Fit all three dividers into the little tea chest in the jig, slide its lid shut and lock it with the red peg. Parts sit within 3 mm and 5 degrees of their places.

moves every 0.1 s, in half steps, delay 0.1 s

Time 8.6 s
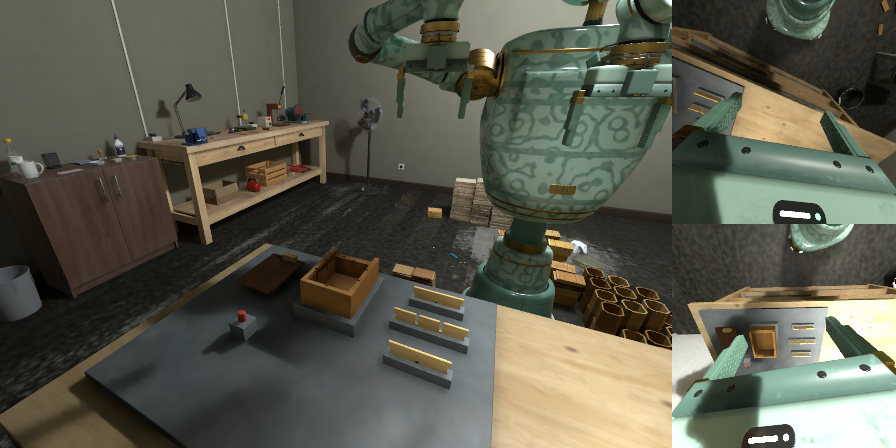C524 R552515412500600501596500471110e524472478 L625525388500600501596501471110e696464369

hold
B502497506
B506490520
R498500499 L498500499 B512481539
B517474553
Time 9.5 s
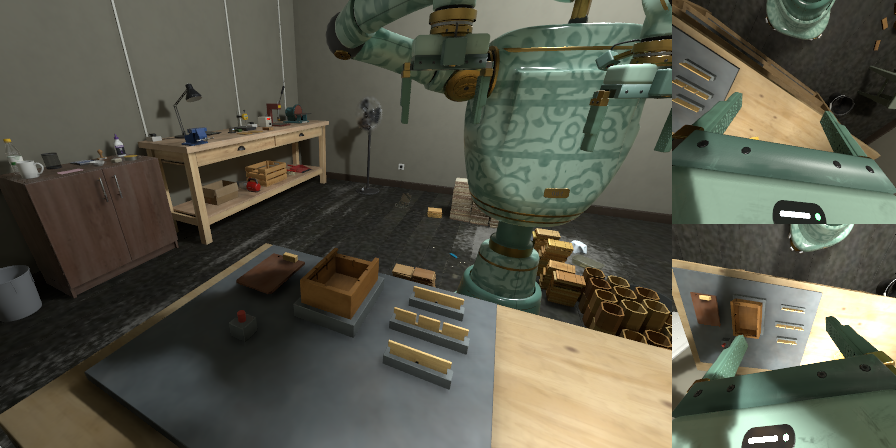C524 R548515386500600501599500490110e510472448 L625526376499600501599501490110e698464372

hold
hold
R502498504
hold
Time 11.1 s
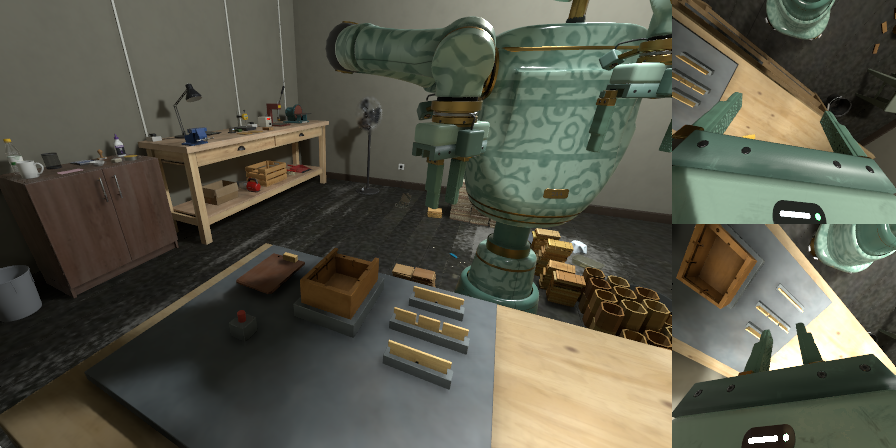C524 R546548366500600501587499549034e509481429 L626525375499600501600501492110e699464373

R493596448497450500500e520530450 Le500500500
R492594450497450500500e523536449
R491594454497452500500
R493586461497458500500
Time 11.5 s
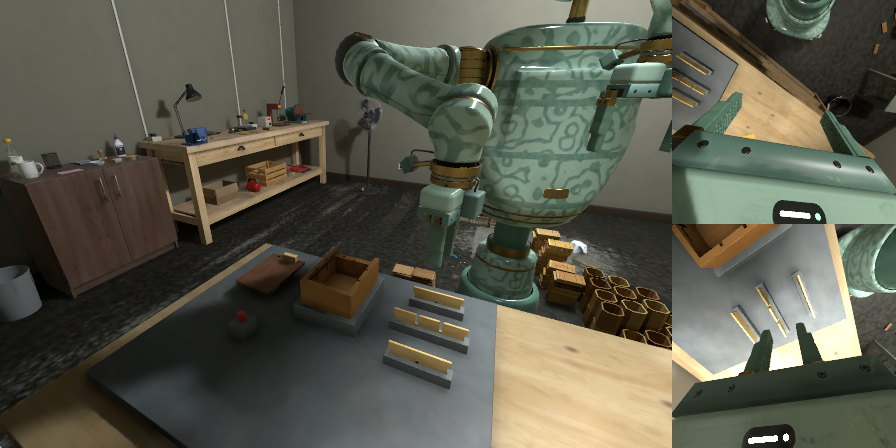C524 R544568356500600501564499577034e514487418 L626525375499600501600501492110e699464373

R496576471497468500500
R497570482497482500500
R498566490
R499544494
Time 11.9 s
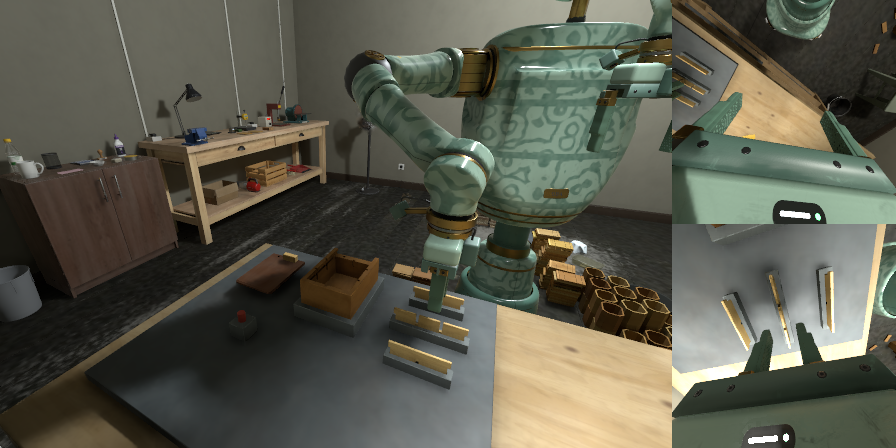C524 R543585351500600501548499587034e518495410 L626525375499600501600501492110e699464373

hold
hold
hold
hold
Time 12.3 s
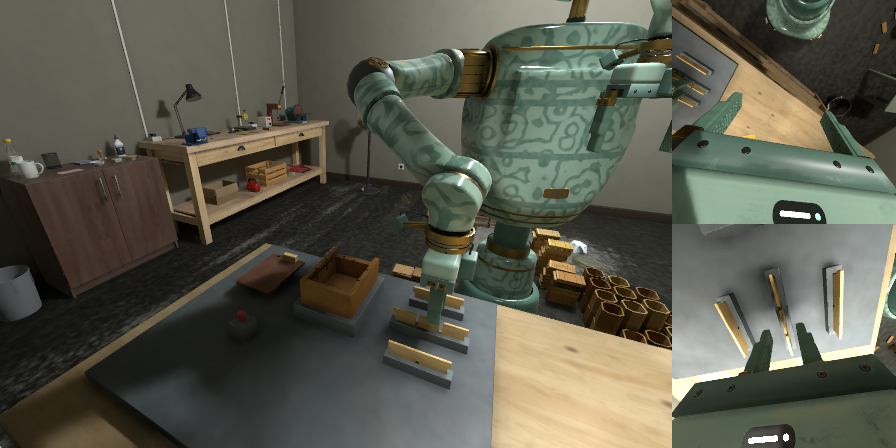C524 R543588350500600500548500587034e519498409 L626525375499600501600501492110e699464373

R500516500500500500479
R502534501
R503542503500498500500
R502536501
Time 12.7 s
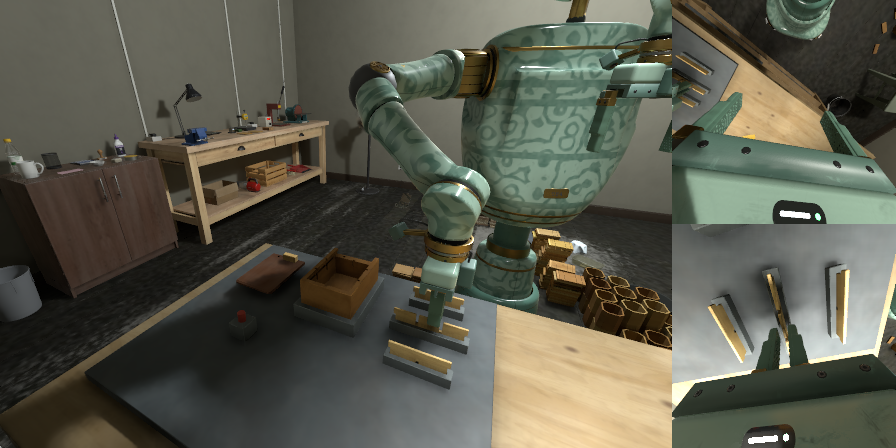C524 R544593350500600500548500588013e520500408 L626525375499600501600501492110e699464373

R503528500
R500520500500500500500
hold
R499506502
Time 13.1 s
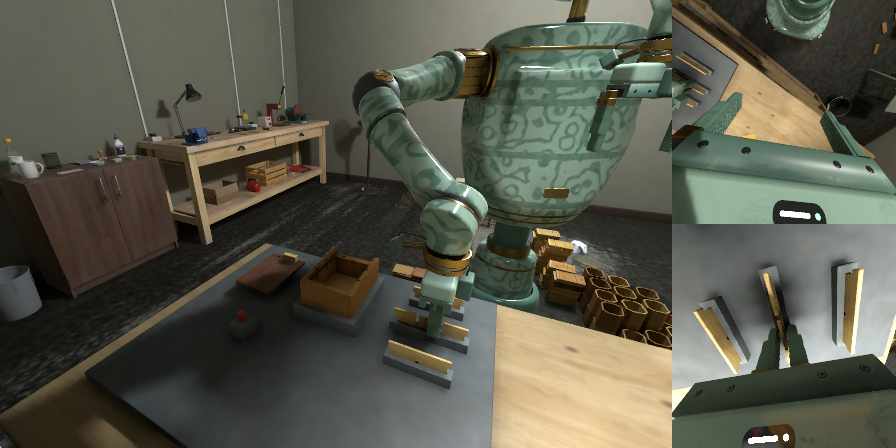C524 R544598350500600500548500588013e522504407 L626525375499600501600501492110e699464373

R499506502500500500487
hold
hold
hold
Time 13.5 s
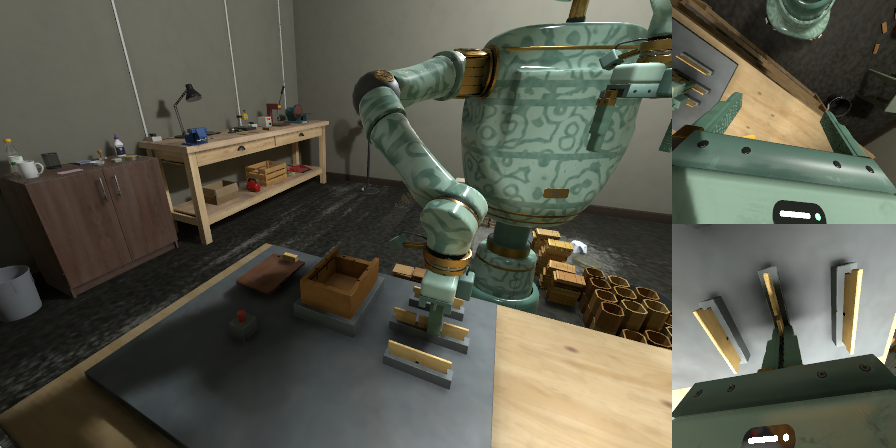C524 R544598350500600500548500588003e522504407 L626525375499600501600501492110e699464373

hold
hold
R499486502
R499462502
R500432500e486460511
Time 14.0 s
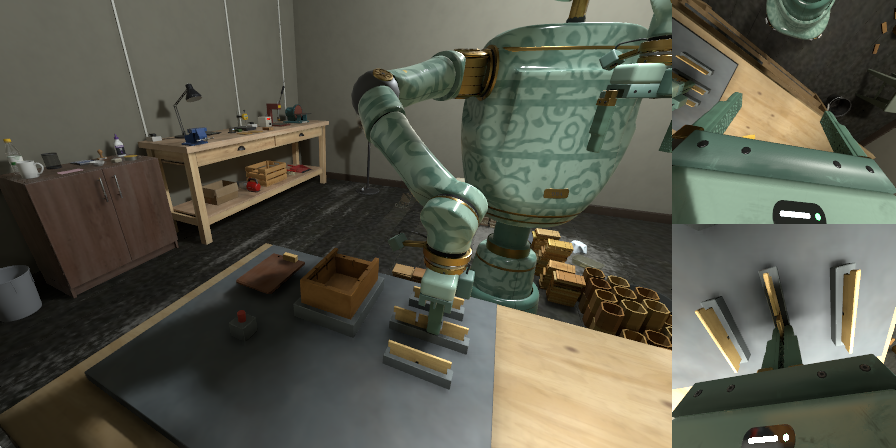C524 R544596350500600500548500588004e521503407 L626526375499600501600501492110e699464373

R497418503
R481418518
R461430533503498500500
R455452536503488500500
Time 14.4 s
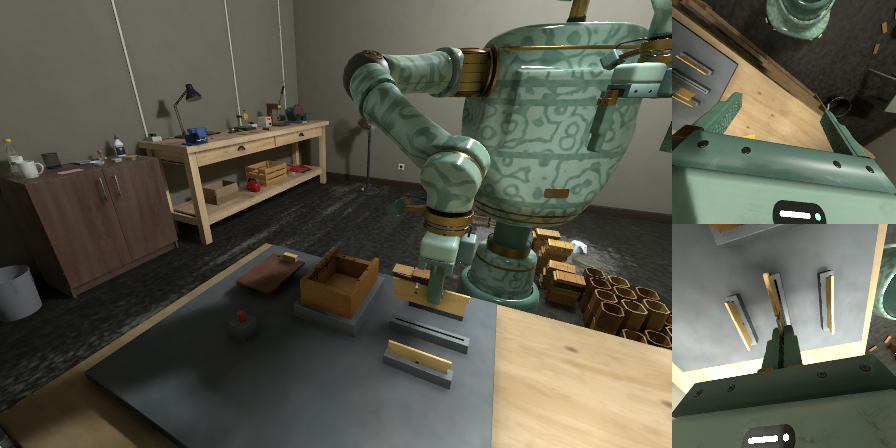C524 R541580352500600500548500588004e517495412 L626525375499600501600501492110e699464373

R461472533500474500500
R463488529500456500500
R460496530502440501500
R458502533502434501500
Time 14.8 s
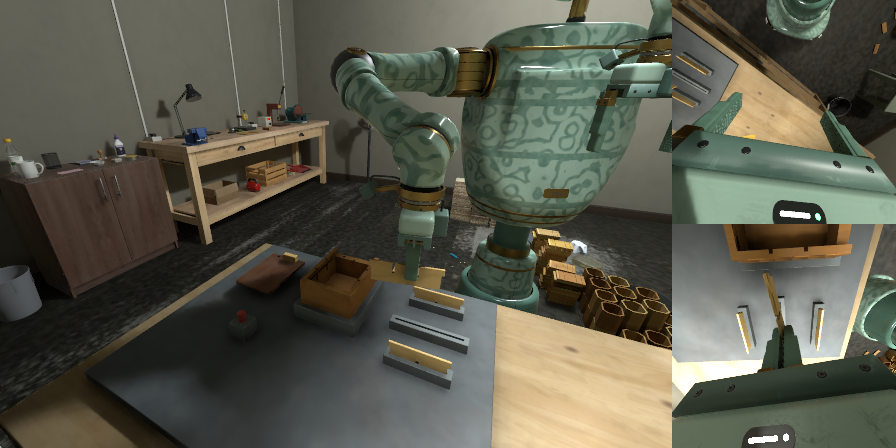C524 R533575358500600500526500597004e512493422 L626525375499600501600501492110e699464373

R454502537500432500500
R451502538500432500500
R451502538500432500500
R454504537500434500500
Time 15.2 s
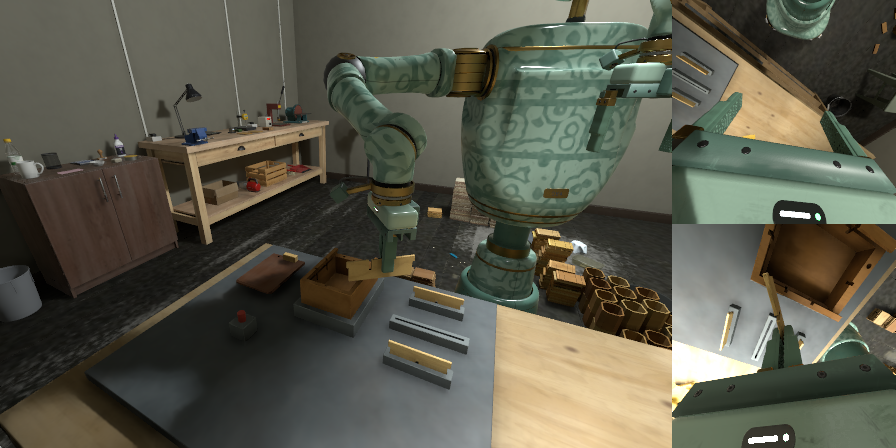C524 R523575366500600500477500597004e508494431 L626525375499600501600501492110e699464373

R454502537500434500500
R451502538500432500500
R451502538500432500500
R454504537502434501500
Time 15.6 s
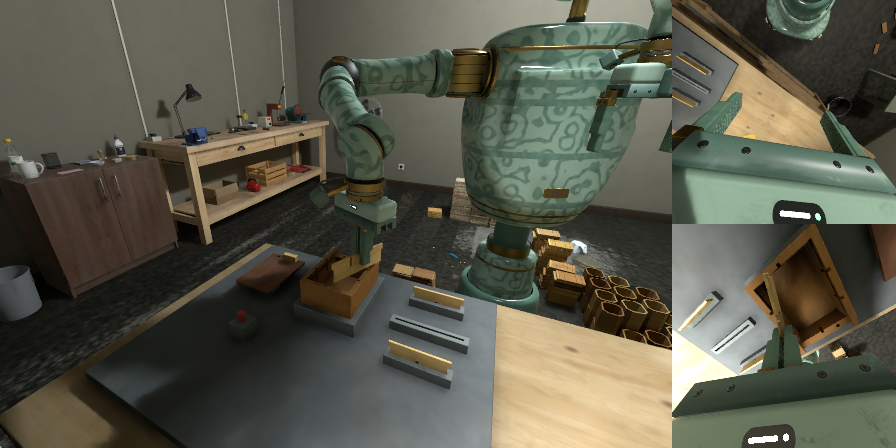C524 R513576373500600500435500576004e506495440 L626525375499600501600501492110e699464373

R458502533502440501500
R474500520500462500500
R491500508
hold
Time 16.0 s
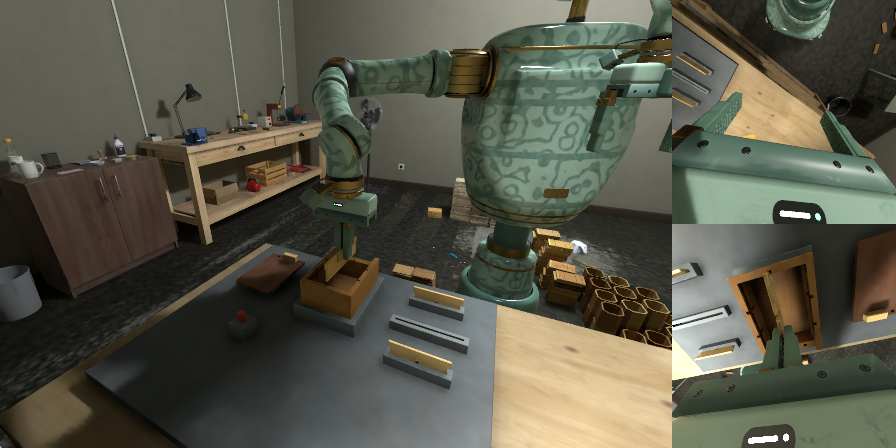C524 R506577379500600501413500549004e504495446 L626525375499600501600501492110e699464373

hold
R501502498503498500500
R503504497504498498500
R504508498
R501512498501500498500
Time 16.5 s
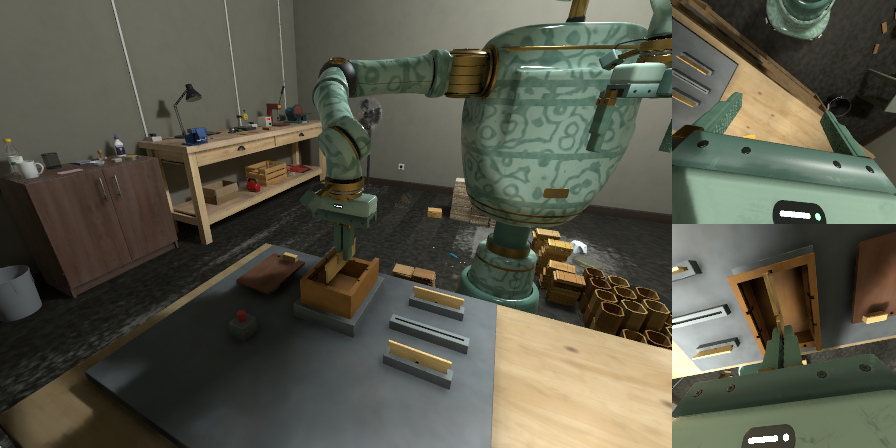C524 R506577379501600502412500548004e505495445 L626525375499600501600501492110e699464373

R498514499
R497516497
R498514496
R500514497
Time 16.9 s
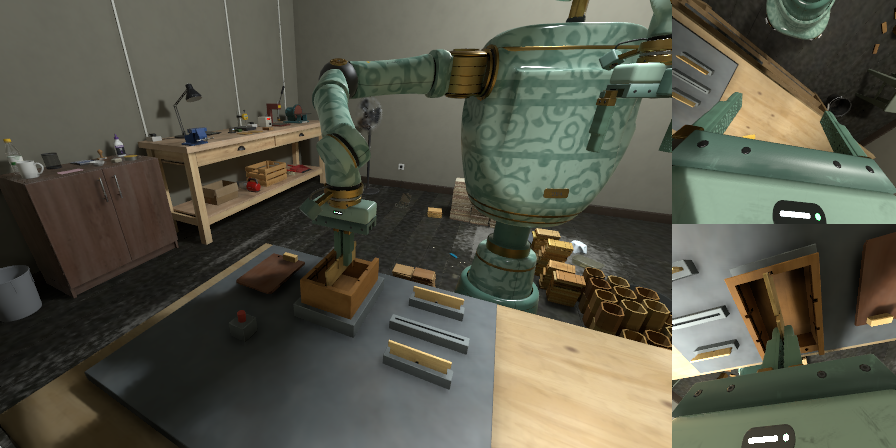C524 R506580378501600503412500548004e505496443 L626525375499600501600501492110e699464373

R500516500496500502500
R502518501492500504500
R502518501
R500514500
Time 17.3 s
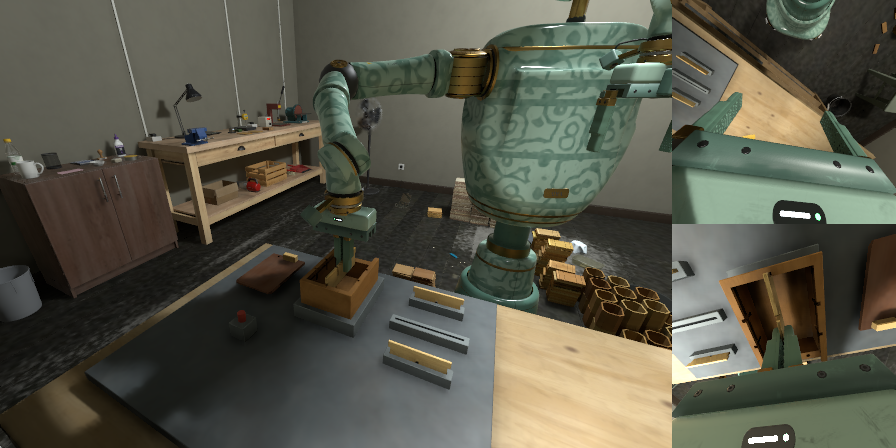C524 R506584378500600500412500548004e505497443 L626525375499600501600501492110e699464373

R499508502
R496502502
R495500503
R493500505
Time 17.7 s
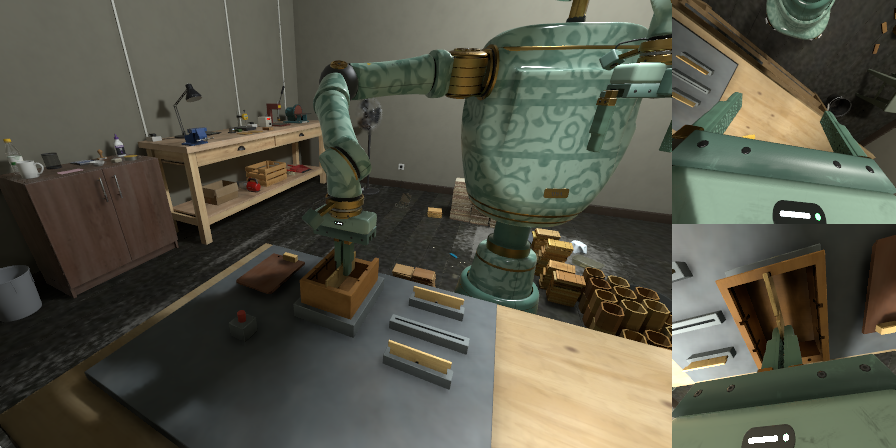C524 R506586378500600499412500548004e505497443 L626525375499600501600501492110e699464373

R496504502
R500504500
R501504498
hold
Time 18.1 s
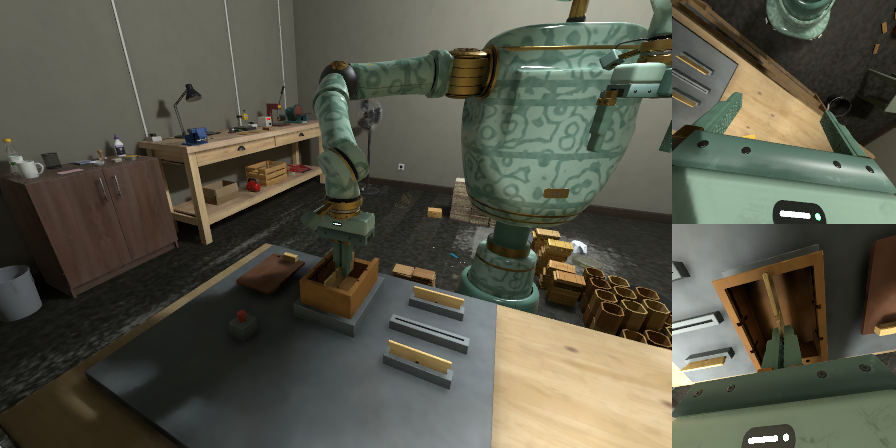C524 R506586378500600499412500548004e505497443 L626525375499600501600501492110e699464373

hold
hold
R500506500502498501500e500494490
R499514502
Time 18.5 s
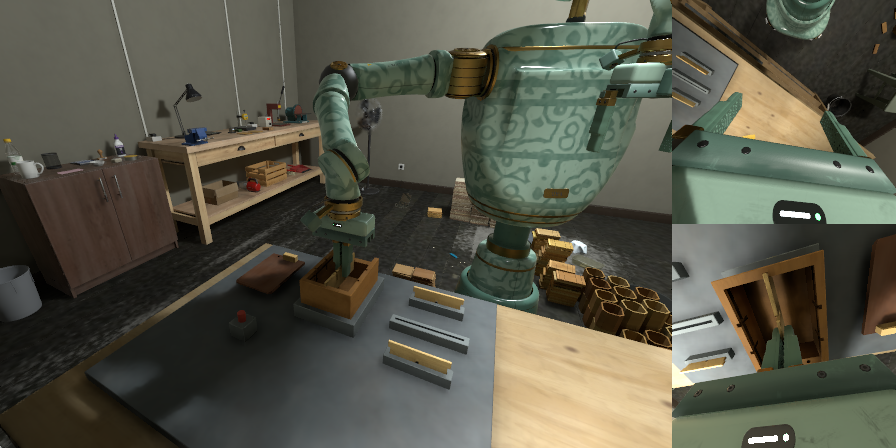C524 R506587378500600500412500548004e505497443 L626525375499600501600501492110e699464373

R498512499
hold
R501502498
R503502497
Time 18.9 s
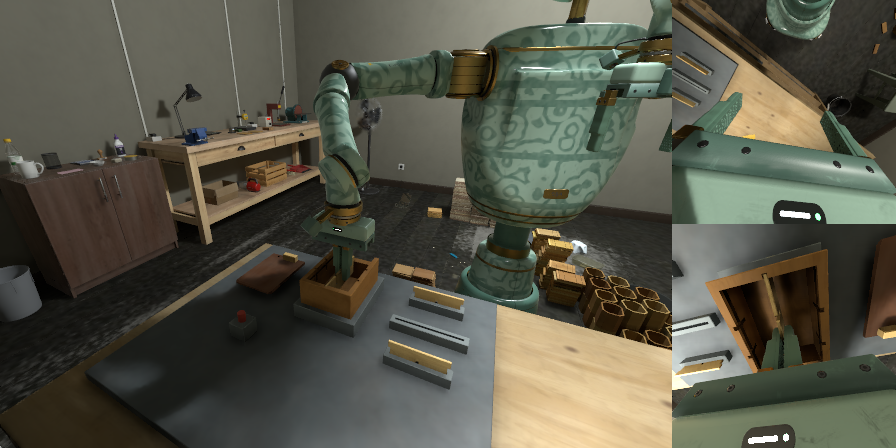C524 R505589379500600500412499547004e505497441 L626525375499600501600501492110e699464373

R504502498
R504502498
R501502498500500500500
R500504500
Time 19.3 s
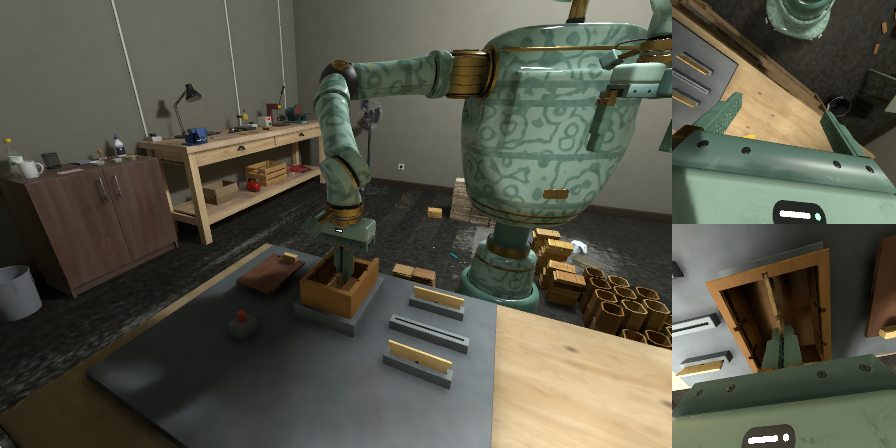C524 R506589378499600500412499548004e505497441 L626525375499600501600501492110e699464373

hold
hold
hold
R500506500
R500514500
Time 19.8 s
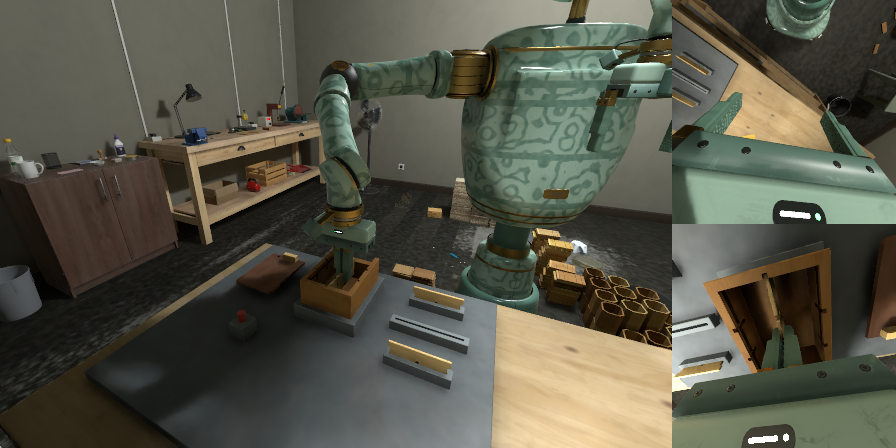C524 R506590378499600501412499548004e505497440 L626525375499600501600501492110e699464373

R500514500
R500510500500498500515
hold
hold
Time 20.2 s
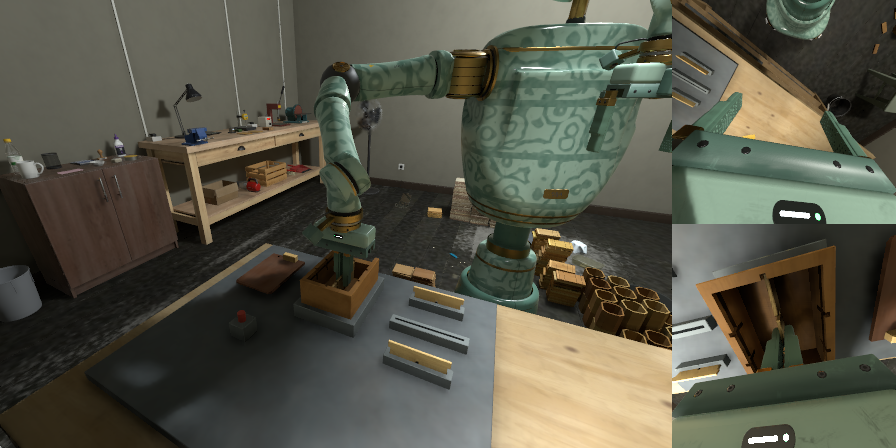C524 R506592378499600501412499547018e506498439 L626525375499600501600501492110e699464373

hold
hold
hold
hold
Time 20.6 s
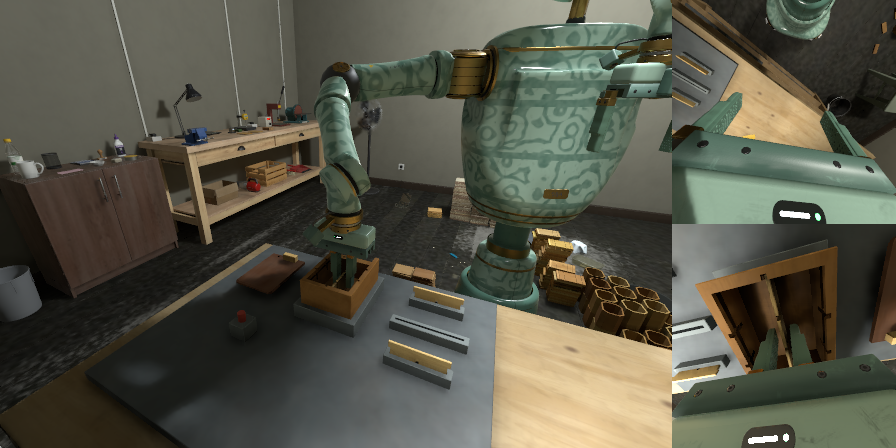C524 R506592378499600500412499547019e506498439 L626525375499600501600501492110e699464373

hold
hold
hold
R500472503
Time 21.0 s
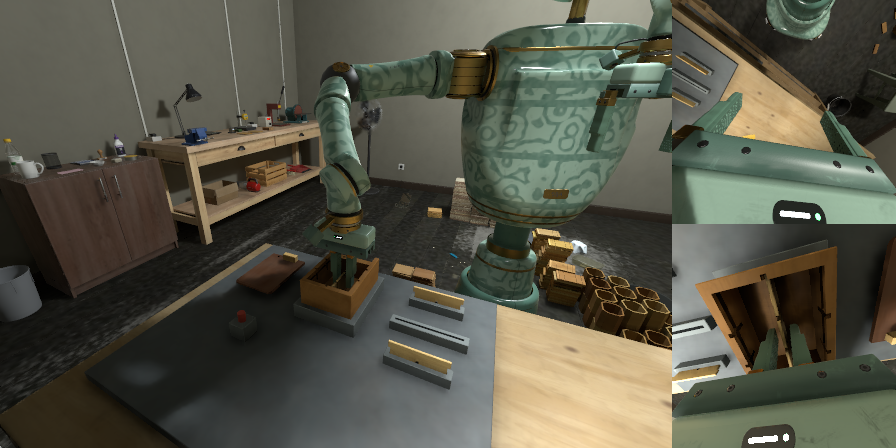C524 R506592378499600500412499547019e506498439 L626525375499600501600501492110e699464373

R502444501
R507430495
R513436487500506500500
R521458471500526500500
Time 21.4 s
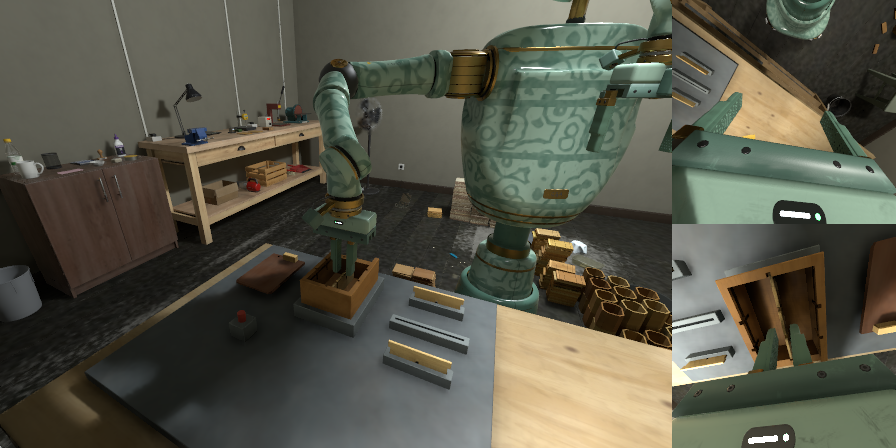C524 R506583378499600500412499547019e505496443 L626525375499600501600501492110e699464373

R531482456500548500516
R539496442500562500500
R546500434500566500500
R550502429500568500500e525496425
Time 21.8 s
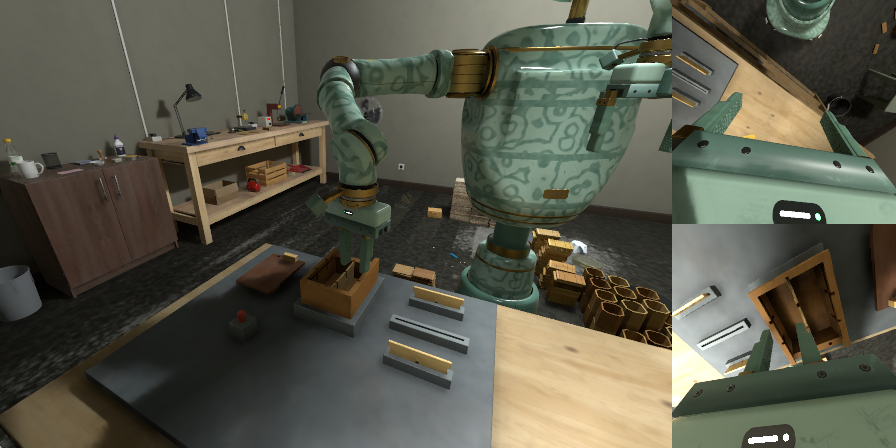C524 R512578369499600500429499571035e506495436 L626525375499600501600501492110e699464373

R550502429498568499500e529496423
R551502428498568499500e535494422
R550504429500568500500e538502428
R550502429500568500500e542504429
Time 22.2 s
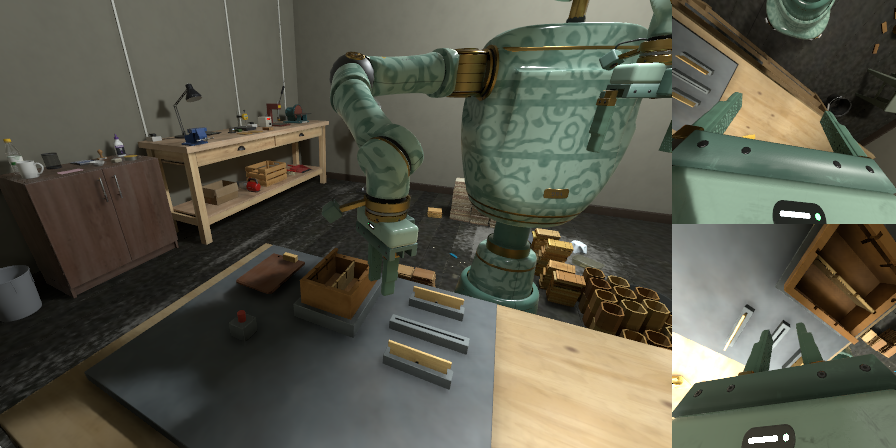C524 R522579355500600501471499596035e512495420 L626525375499600501600501492110e699464373

R548502431500566500500e547500433
R546500434497566500500
R542504442497564500500
R535512454500554500500
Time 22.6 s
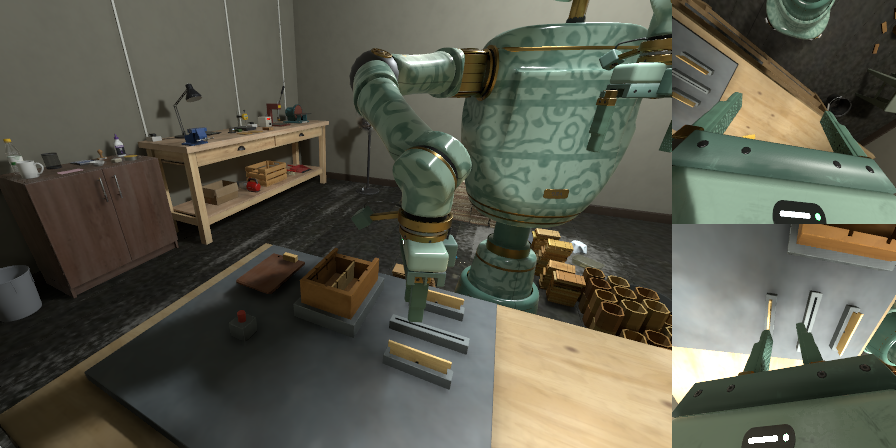C524 R532579340500600501519499598035e522495406 L626525375499600501600501492110e699464373

R526520462500540500500
R519538474500522500500
R511550483497508500500
R506538492
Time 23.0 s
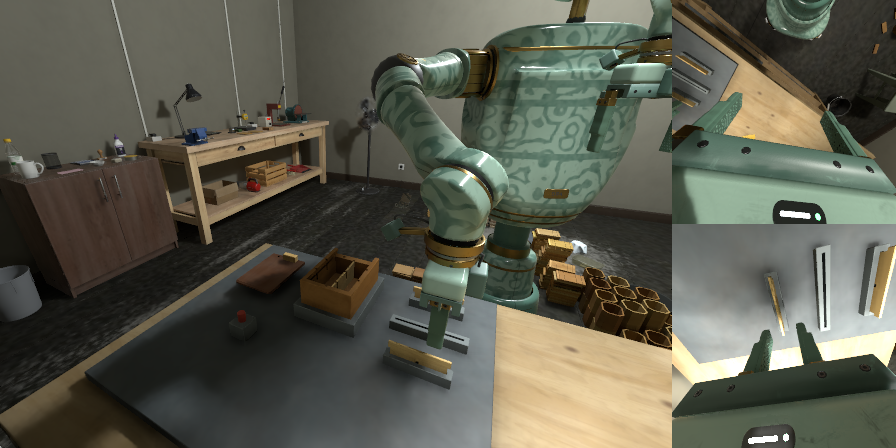C524 R538584332500600501547499588035e530499397 L626525375499600501600501492110e699464373

hold
hold
R500498503500500500500
R499500502500500500482
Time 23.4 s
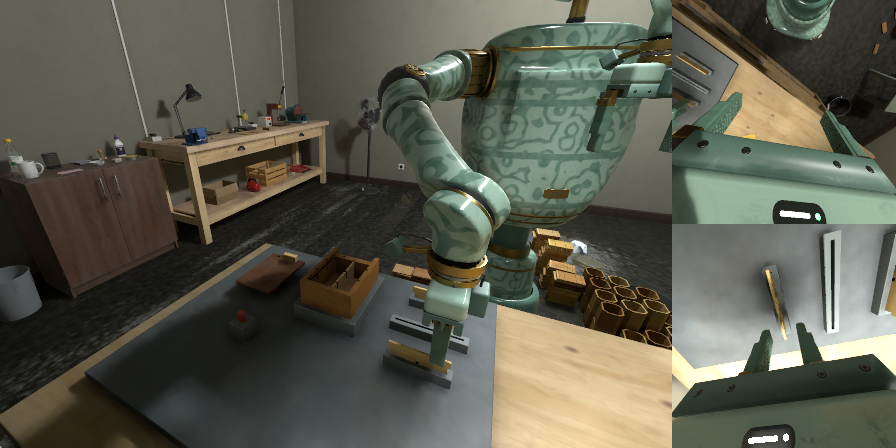C524 R538589330500600500547500588035e532502396 L626525375499600501600501492110e699464373

R496514502
R494528501500500500478
R496536502
R498534499
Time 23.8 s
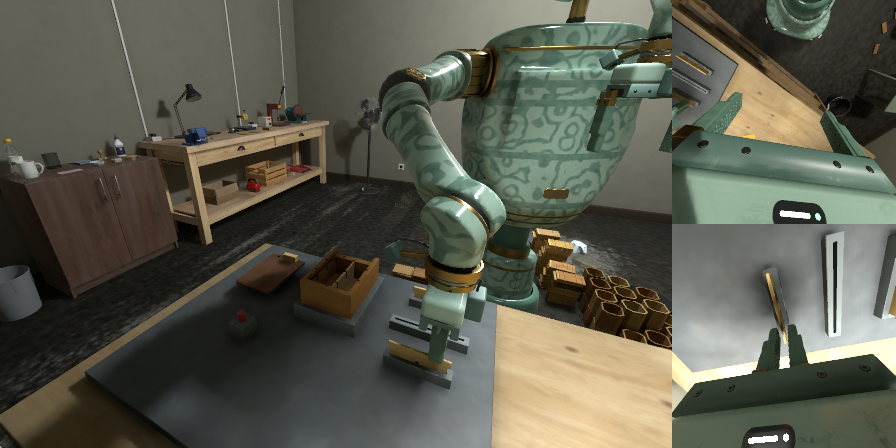C524 R538592331500600500547500588013e533504395 L626525375499600501600501492110e699464373

R500528500
R502518501
R500508500
R499502502
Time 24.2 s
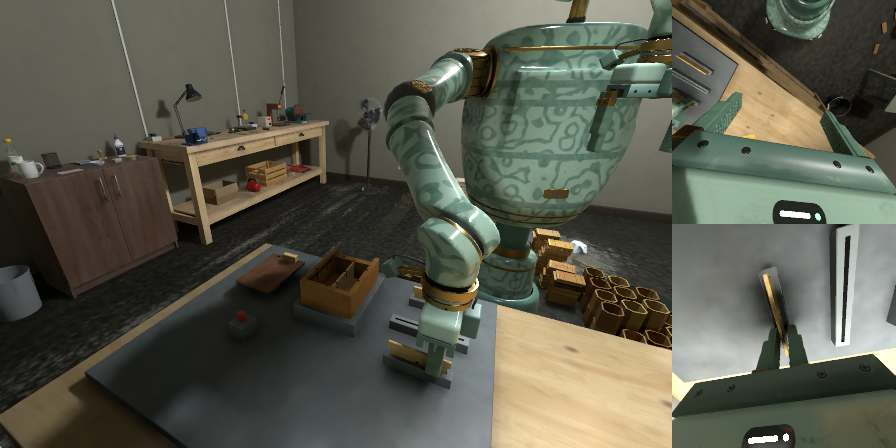C524 R538598331500600500547500588013e536508395 L626525375499600501600501492110e699464373

hold
R499502502500500500488
hold
hold
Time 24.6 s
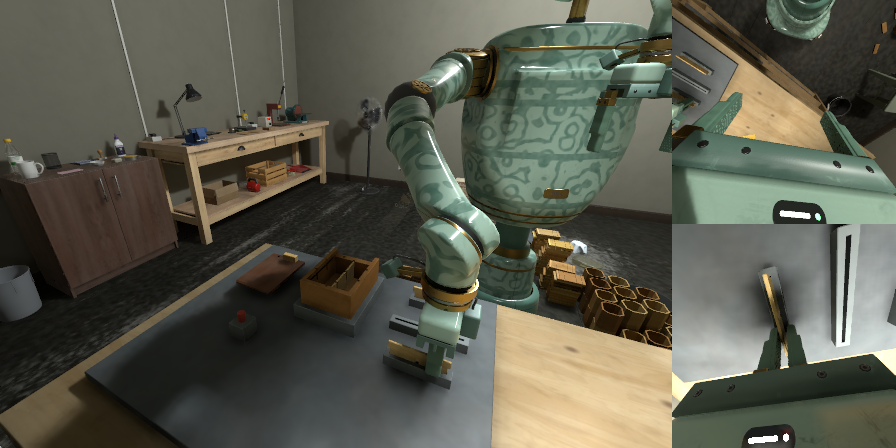C524 R537598330500600500547500588004e536508395 L626525375499600501600501492110e699464373

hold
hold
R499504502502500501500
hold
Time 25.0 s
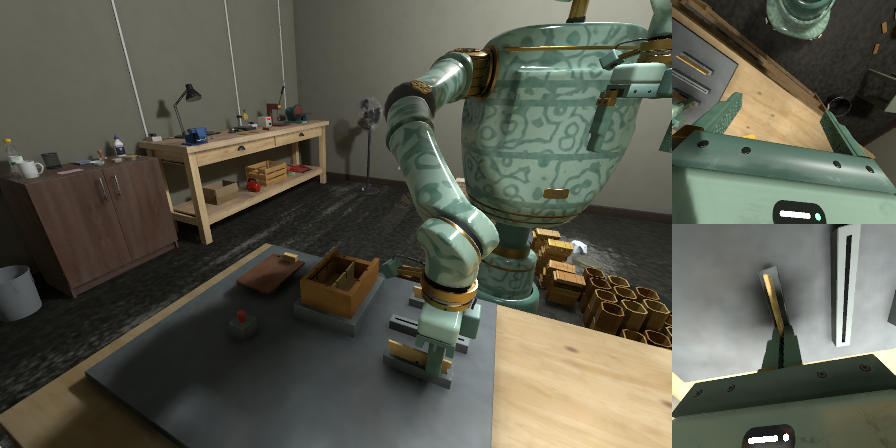C524 R537598331500600500547500588003e536509395 L626525375499600501600501492110e699464373

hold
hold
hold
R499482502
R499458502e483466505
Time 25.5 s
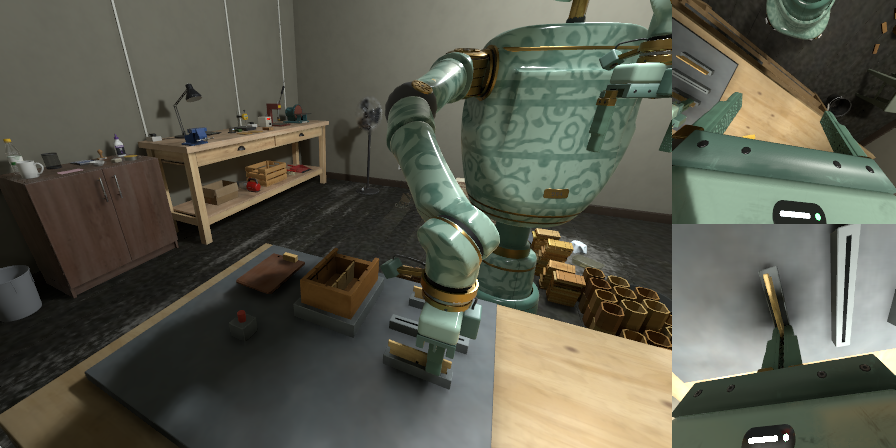C524 R537598330500600500547500588003e536509394 L626525375499600501600501492110e699464373

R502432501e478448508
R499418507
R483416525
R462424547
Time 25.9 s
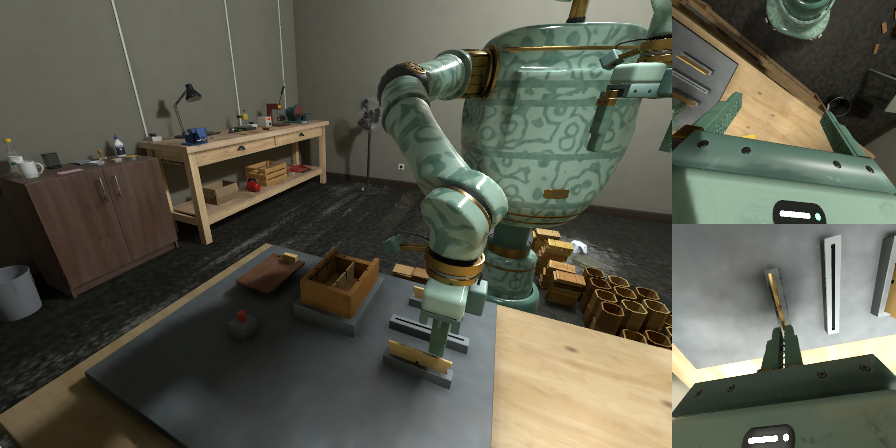C524 R537586331499600500547500588000e531500396 L626525375499600501600501492110e699464373

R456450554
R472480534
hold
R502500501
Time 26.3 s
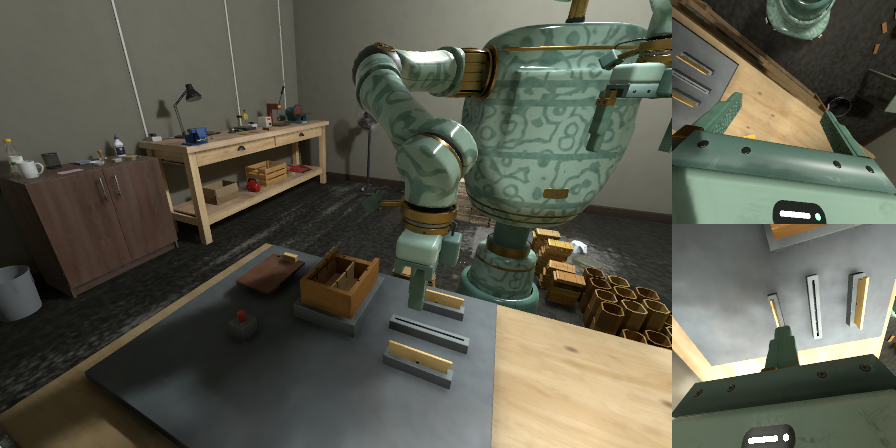C524 R530575339500600500548500588000e522493406 L626525375499600501600501492110e699464373

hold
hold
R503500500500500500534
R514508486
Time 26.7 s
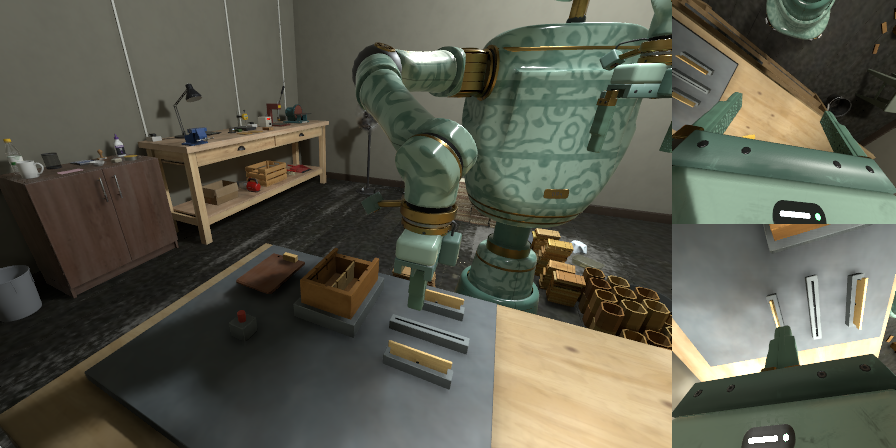C524 R530575339500600500548500588000e522493406 L626525375499600501600501492110e699464373

R524518471
R532536461
R530550463
R520554475
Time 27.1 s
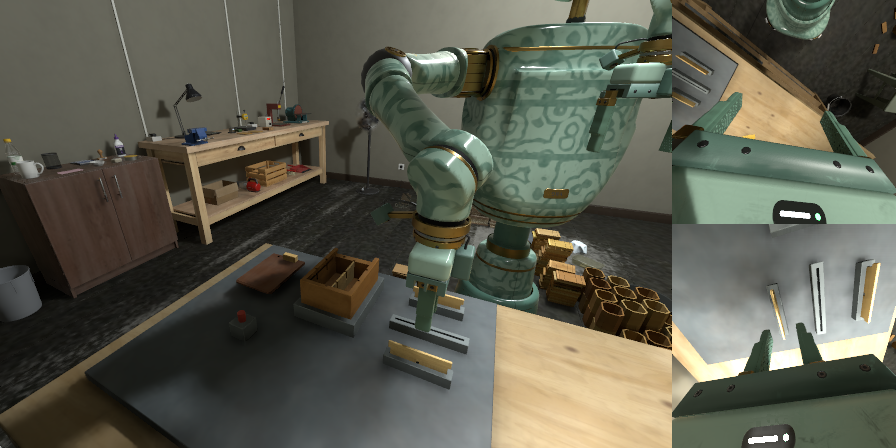C524 R534580334500600501547499588034e527496400 L626525375499600501600501492110e699464373

R510550488
R504530495
R500510500
hold
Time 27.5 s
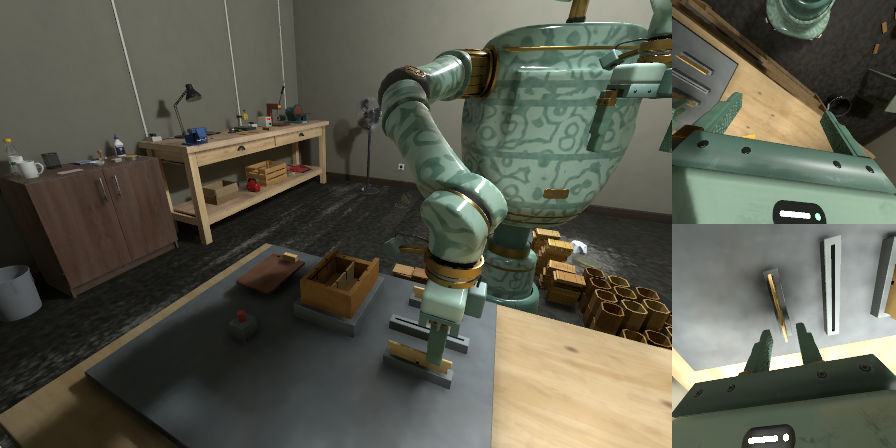C524 R537589331500600501547499588034e533503396 L626525375499600501600501492110e699464373

hold
R503522500498500499479
R503544500
R503546500
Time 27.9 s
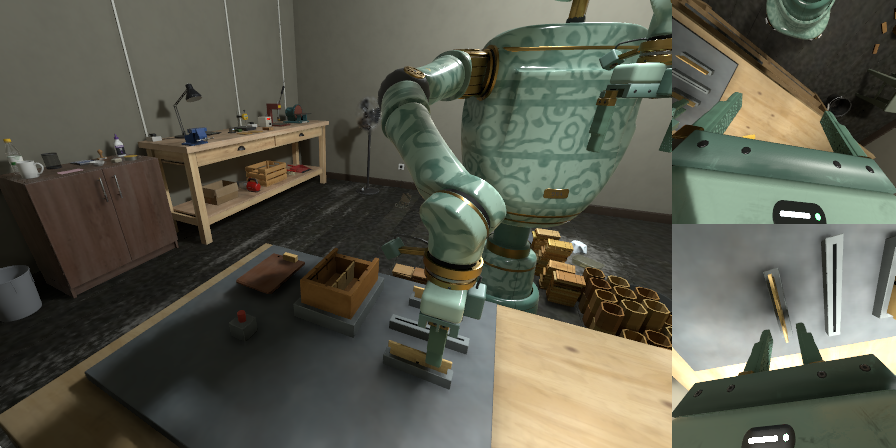C524 R537591331500600500547500588026e533504396 L626525375499600501600501492110e699464373

R501532498
R500516500
hold
hold
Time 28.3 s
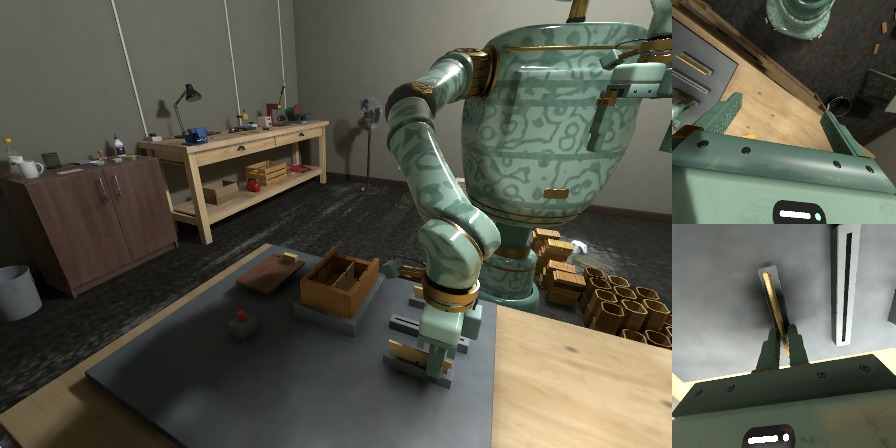C524 R538598330500600500547500588013e536509394 L626525375499600501600501492110e699464373

R499502502500500500487
hold
hold
hold
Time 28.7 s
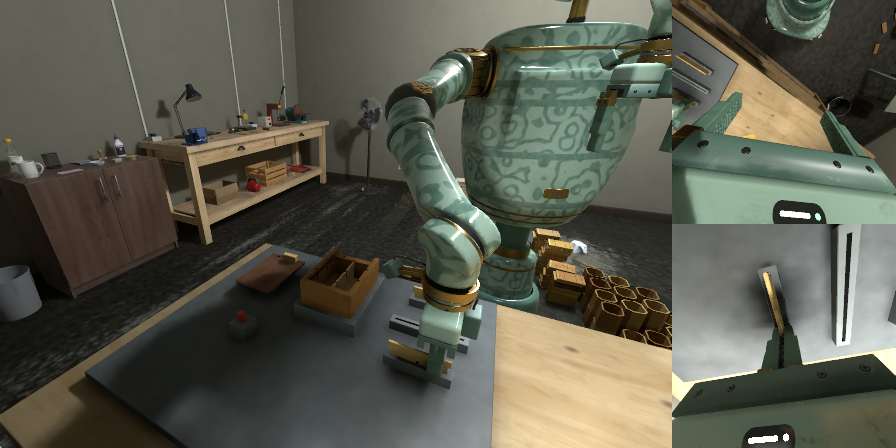C524 R538598330500600500547500588003e536509394 L626525375499600501600501492110e699464373

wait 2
R499482502
R499458502e485466503
R502432501
R498418506
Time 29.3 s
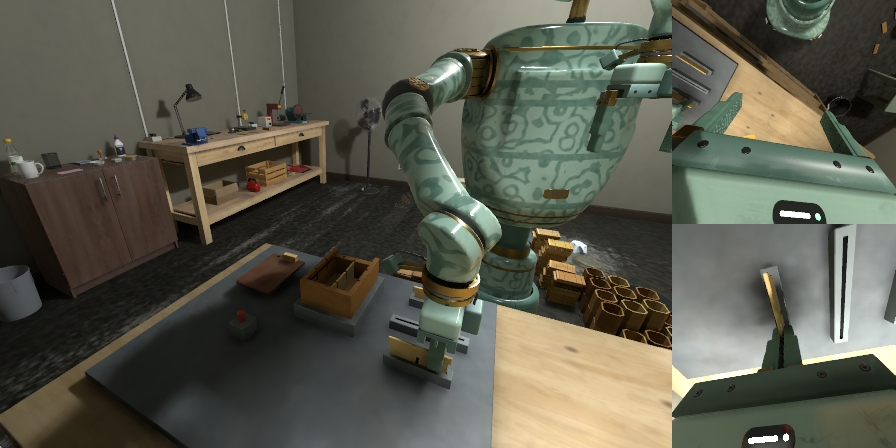C524 R538594330500600500547500588003e534506395 L626525375499600501600501492110e699464373

R483416525
R462424547
R446448567
R437474580
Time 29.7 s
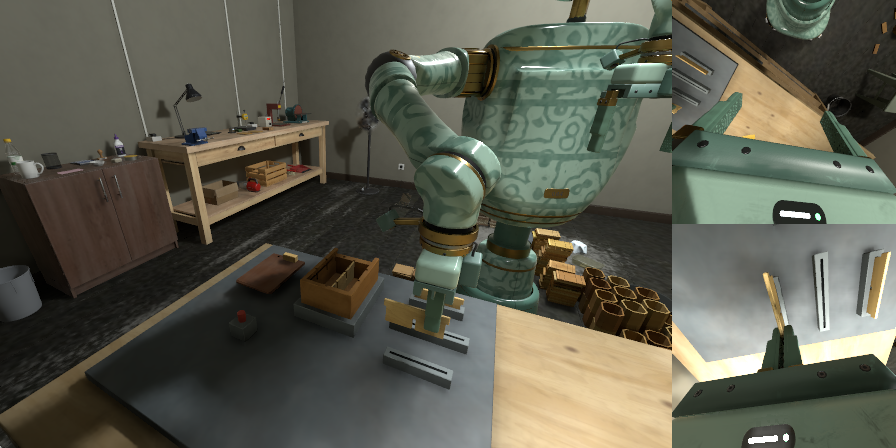C524 R534578335500600499547501588003e525495402 L626525375499600501600501492110e699464373

R433492585
R433502585
R431506585e457498581
R433506585e464496579
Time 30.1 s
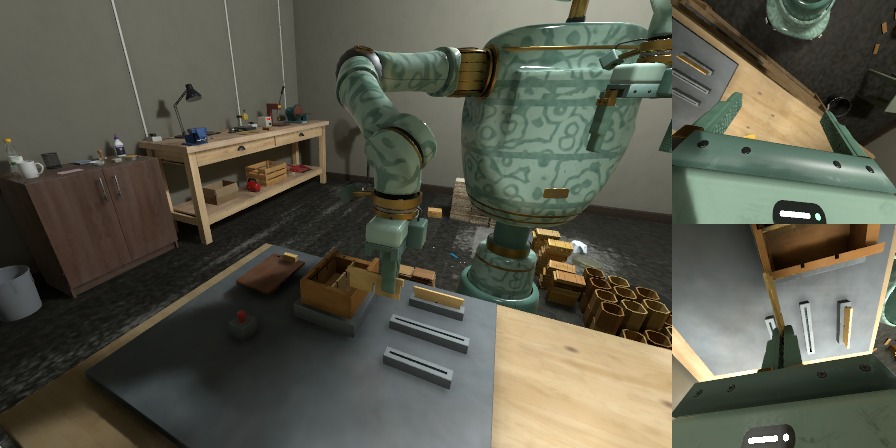C524 R521575351500600499547500588003e513493419 L626525375499600501600501492110e699464373

R441504576
R452504562
R471502536
hold
